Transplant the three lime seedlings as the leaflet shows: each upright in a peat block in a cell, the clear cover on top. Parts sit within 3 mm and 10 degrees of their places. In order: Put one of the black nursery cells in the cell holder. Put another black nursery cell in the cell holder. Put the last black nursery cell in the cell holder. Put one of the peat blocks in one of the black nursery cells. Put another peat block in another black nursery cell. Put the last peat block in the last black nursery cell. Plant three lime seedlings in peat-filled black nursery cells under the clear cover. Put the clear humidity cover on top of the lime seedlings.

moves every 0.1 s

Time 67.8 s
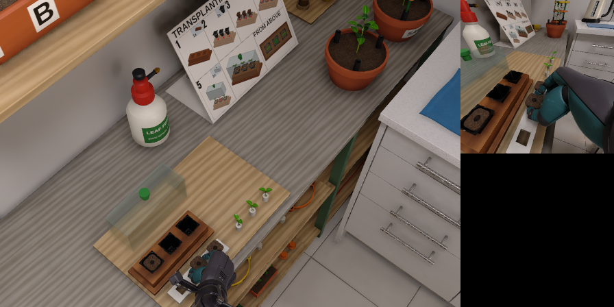C556 R477791371455581538564500577012t515524622i515569623m507535583r491531576l482532567e504753314

R487466510r500499496l501500498
R475473519
R467483525m500500498r500500497
R466491526
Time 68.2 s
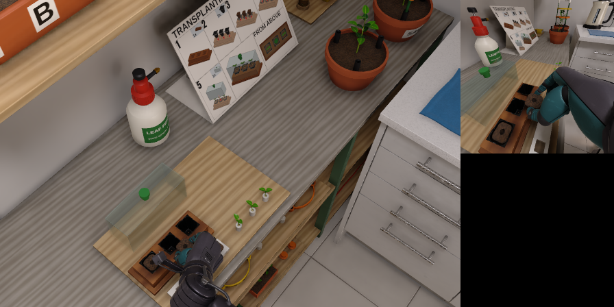C556 R470779377455581537564500577012t515524622i515569623m507534580r491530572l483531564e494743321

R473498520
R484504512
R493505505
R498503502
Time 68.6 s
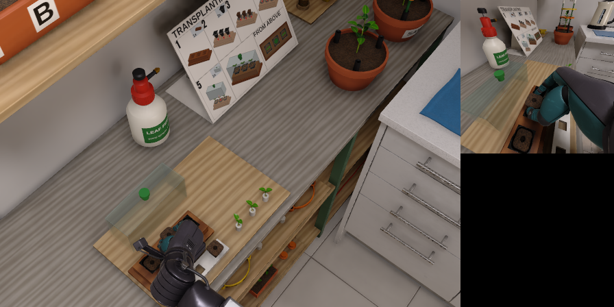C556 R460779384455581538564500577012t515524622i515569623m507534579r492530572l483531564e487743327

hold
hold
hold
hold
R499507501500501500500
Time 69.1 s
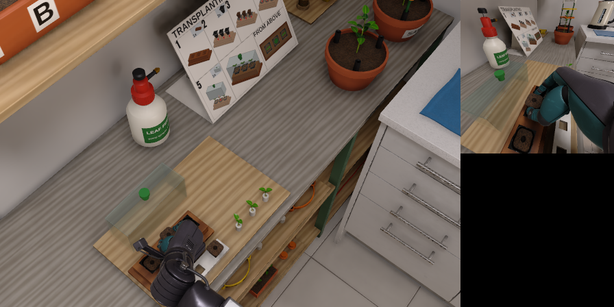C556 R460779384455581538564500577012t515524622i515569623m507534579r492530572l483531564e487744327

R498514502500502500500
R499518501
R500518501
R500515500
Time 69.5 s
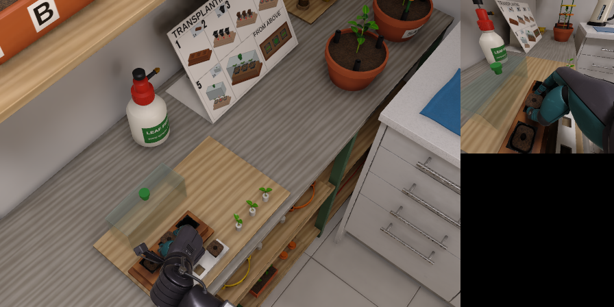C556 R459786384456581539565499576012t515524622i515569623m507534579r492530572l483531564e486749327

R500511501
hold
R500502501
R500500500
hold
Rt501505499i500496500
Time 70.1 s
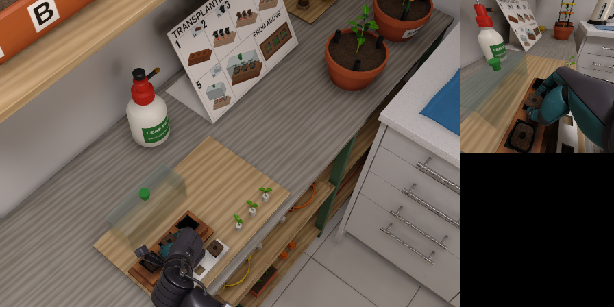C556 R460789384456581538565500576012t515524622i515569623m507534579r492530572l483531564e486752327

Rt500502500i500499500r500500499
Rt500499500i500500499r500500501
Ri501500500r499500500
Rt500499500i500501500r500500499
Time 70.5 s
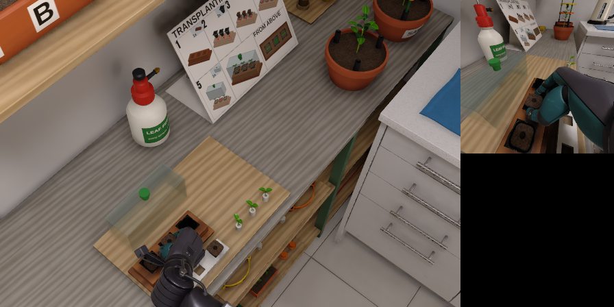C556 R459789384456581538565500576014t515523623i515570623m507534579r492530573l483531564e486752327

Rt500499500r500500499
Rt500497500i500503500
hold
hold
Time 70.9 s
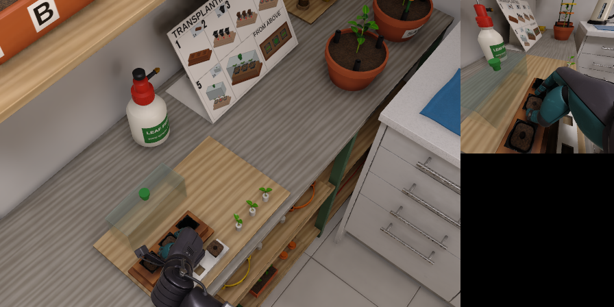C556 R459789384456581538565500576017t515521623i516572623m507534579r492530572l483531564e486752327

Rm500501503r500500502l500500502
Ri499501500m500501505r500501503l500500504
Rt500501500i499501500m500501506l500500504
Rm500501505r500501503l500500504
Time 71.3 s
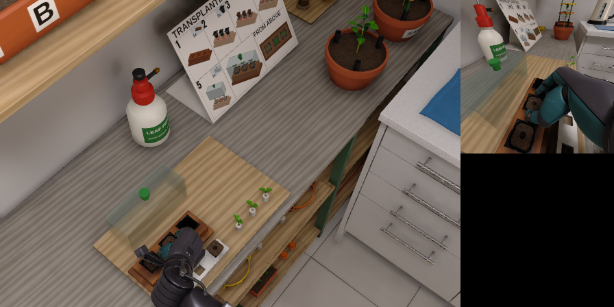C556 R459789384456581538565500576020t515520622i515574623m507535583r492531575l483531567e486752327

Ri500501500
Rr500500502l500501502
Rm500501501l500501502
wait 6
R499496500t500503500i500497500
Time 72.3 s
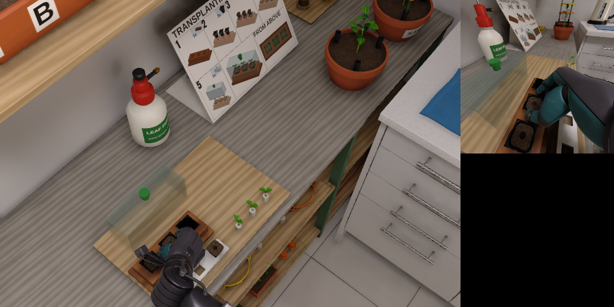C556 R459788384456581538565500576020t515521622i515574623m507536587r492531578l482532570e486752327

R501492498t500500499i500501500
R514491496t500496500i500503500
R530492495
R541494495
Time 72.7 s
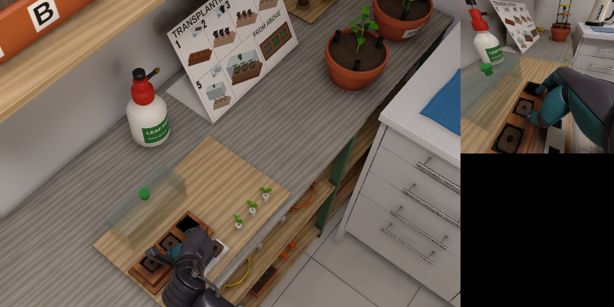C556 R465785382456581538565500576023t515519622i515576623m507536587r492531578l482532570e491749325

R546496495t500499500
R544499495
R538502495
R525505497
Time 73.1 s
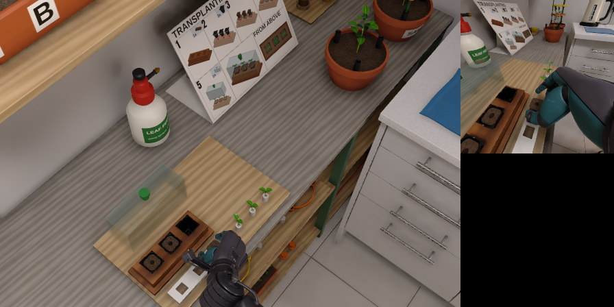C556 R485784379455581538565500576024t515518622i515577623m507536587r492531578l482532570e509749321

R513506499
R505505500
hold
hold
hold
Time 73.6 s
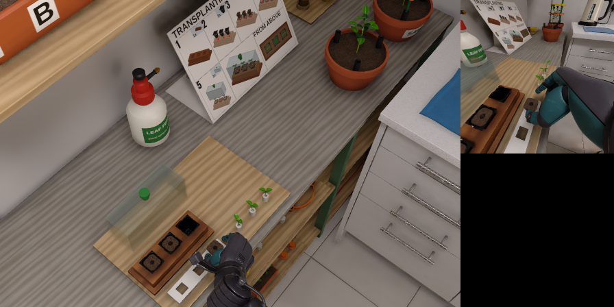C556 R487786379456581538565500576024t515518622i515577623m507536587r492531578l482532570e512750320

hold
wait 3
R499507505
R498513508500499500500
R498517509
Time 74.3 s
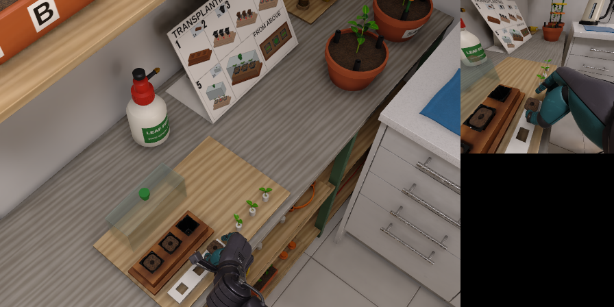C556 R487789381455581538565500576024t515518622i515577623m507536587r492531578l482532570e512752322

R499517508
R499515505
R499510502
R500506501
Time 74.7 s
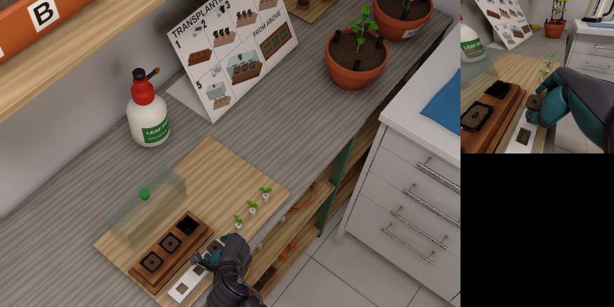C556 R486795383455581538564499577024t515518622i515577623m507536587r492531578l482532570e511757324

hold
R500500500
hold
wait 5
Rt500502500i500494500
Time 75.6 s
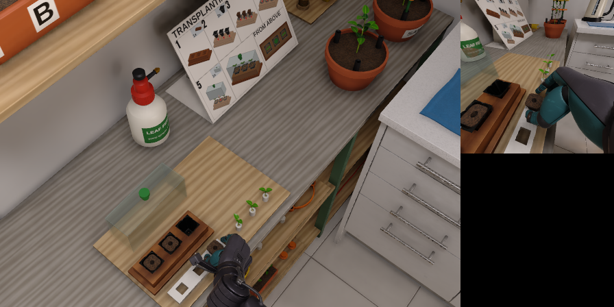C556 R486795383455581538564500577024t515518622i515577623m507536587r492531578l482532570e511758323

Rt500505500i500491500
Rt500506500
Rt500505500
Rt500501500
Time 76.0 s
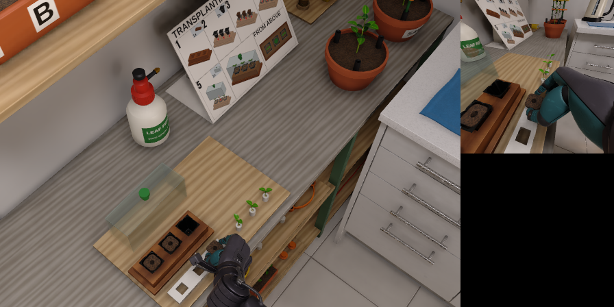C556 R486795383455581538564500577016t515522623i515569623m507536587r492531578l482532570e511758323

Rt501504499i501493499m500499499r500500498
R500500501m500498496r500499496l501500498
R500493501t501506498i501493499l501499497
R500485501m500498496r500499496l501499497
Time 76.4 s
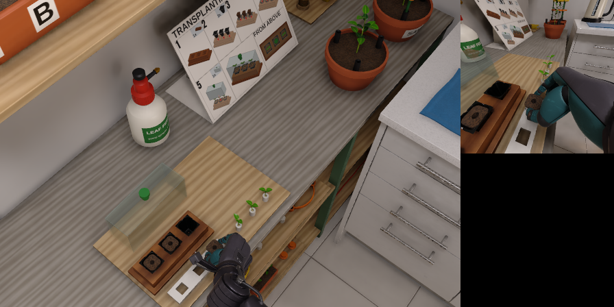C556 R486793383455581538564500577014t515522622i515567623m507535583r492530576l483531567e511757324

R498474502t500506499m500499496r500499496l501500497
R494465504r500499496
R484467513500499500500
R472475522
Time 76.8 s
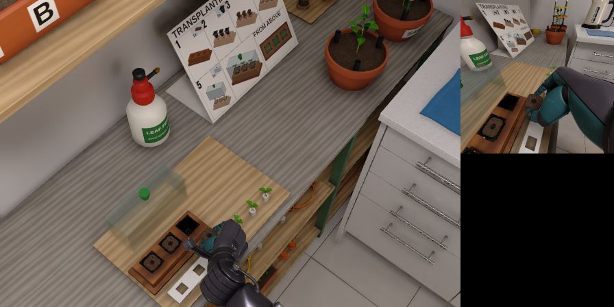C556 R482780386455581538564500577014t515522622i515567623m507534580r492530573l483531565e508746326

R466486527m500500498r500500497l500500499
R468494525
R477500518
R487504510
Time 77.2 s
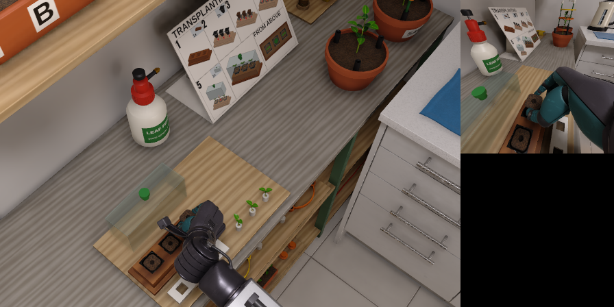C556 R470778395455581538564500577014t515522622i515567623m507534578r492530571l482531563e496742336

R495505504
hold
hold
R499500501
R499500501
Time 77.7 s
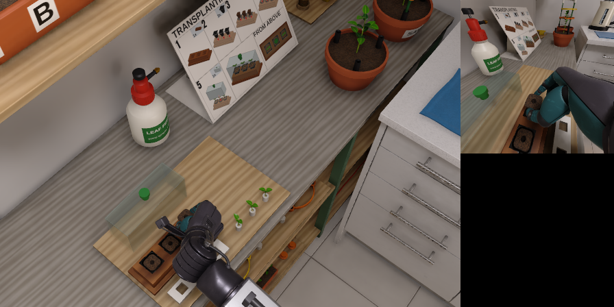C556 R470779396455581538564500577014t515522622i515567623m507534578r492530571l482531563e495744337

hold
hold
R500506501500501500500
R500513502500502500500
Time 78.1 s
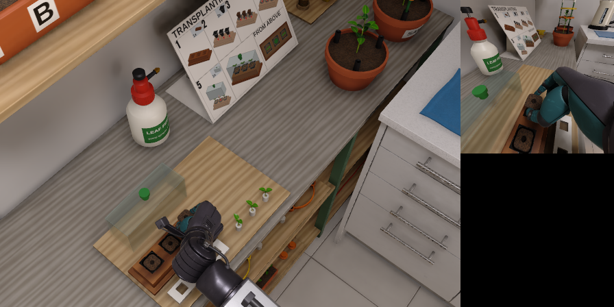C556 R470781396455581538564500576014t515522622i515567623m507534578r492530571l482531563e495744337

R500518502
R500519502
R500516501
R500511501
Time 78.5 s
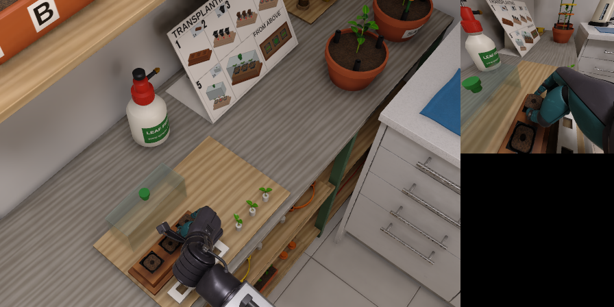C556 R470788396456581539565499576014t515522622i515567623m507534578r492530571l482531563e494751337

R500506500
hold
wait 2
Rt500503500i500497500
Rt499500500i500501500r500500501
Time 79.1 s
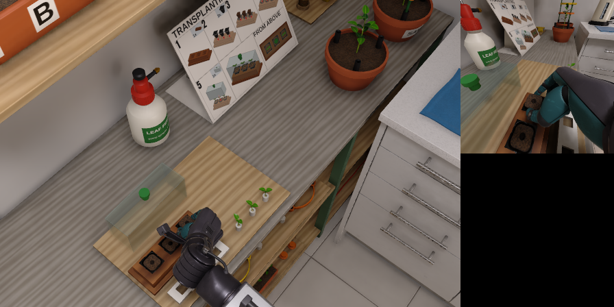C556 R470788396456581539565500576014t515522622i515567623m507534578r492530571l482531563e494752337

Rt500499500r500500501
Rr500500499
Rt500499500i500501500r500500499
Rt500499500
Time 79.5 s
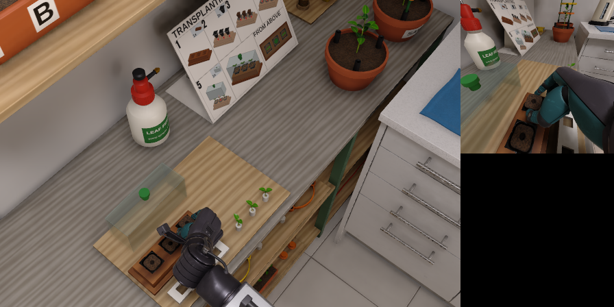C556 R470788396456581539565500576016t515520622i515569623m507534578r492530571l482531563e494752337

Rt500497500i500503500
hold
Rt500499500i500504500m500500502r500500501l500500502
Rt501502500m500501503r499501503l500500504
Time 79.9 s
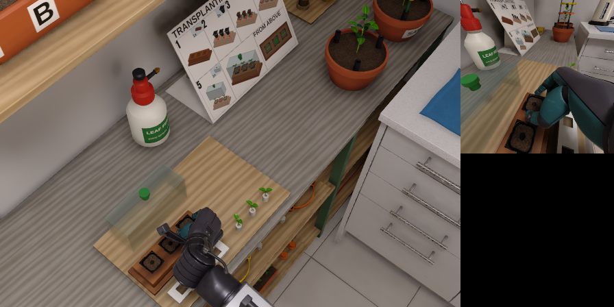C556 R470788396456581539565500576020t514518622i515572623m507534579r492530572l482531564e494752337

Ri500503500l500501506
Rm500501503r499501503l500501505
Rm500501503r500501503l500501502
Rl500501502
Rm499501503r500500502l500501502
Rm499501504
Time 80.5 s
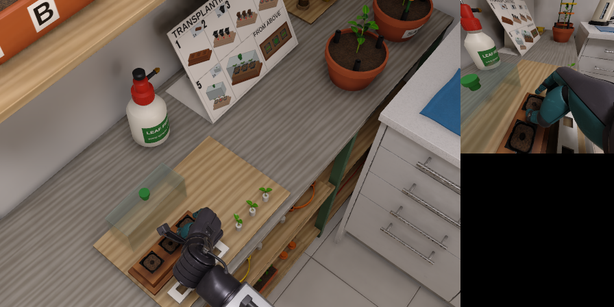C556 R470788396456581539565500576020t515520622i515574623m506536585r491531578l482532570e494752337

hold
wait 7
R499496500t500502500i500496500
R500492498500501500500t500505500i500492500
R513491497500503500500t500506500
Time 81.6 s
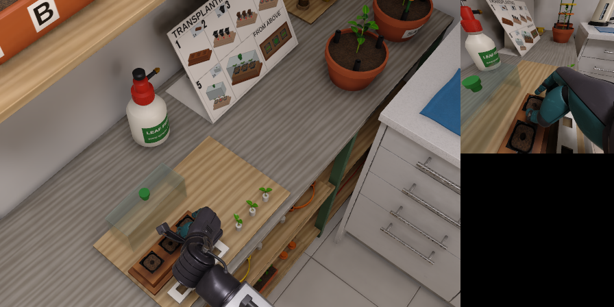C556 R470787396456581539565500576017t515522622i515571623m506536587r491531578l482532570e494750337

R528493497499505500500t500506500
R540494496499506500500t500505500
R545496496500507500500t500507498i501492499m500499499r500500499l501500500
R547498496500508500500t500501500i500499500m501500500l501500501
